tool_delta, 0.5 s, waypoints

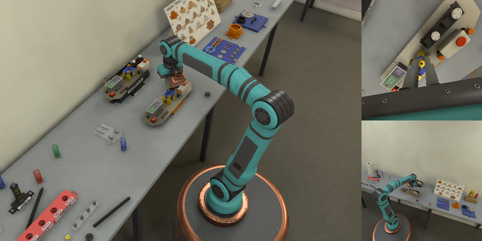R 15 1164 1325, 0 100 0, 91 0 42, 14. Camera 2125, 4 73 68, 100 -6 0

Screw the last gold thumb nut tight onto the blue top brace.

R499499507500500498492
